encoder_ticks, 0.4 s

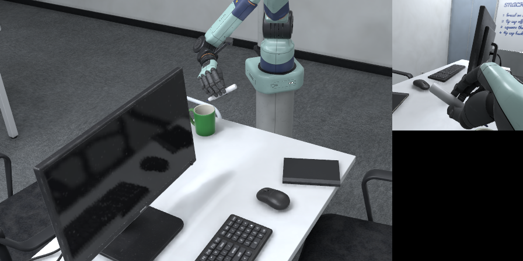R joints 24 40 -50 121 -59 -88 75, 394 -332 919, 70 27 -66, 68 -52 51, 12, tips 15 33 124, 21 60 126, 4 59 125, -12 58 122, -28 56 109. Camera 1983 -707 1809, -83 14 -54, 21 98 -6
2324,2499,1474,3429,1380,1049,2898,12,15,33,124,21,60,126,4,59,125,-12,58,122,-28,56,109

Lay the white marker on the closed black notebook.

2287,2491,1474,3417,1372,1082,2892,0,18,56,115,20,45,120,4,53,122,-12,54,120,-28,56,109
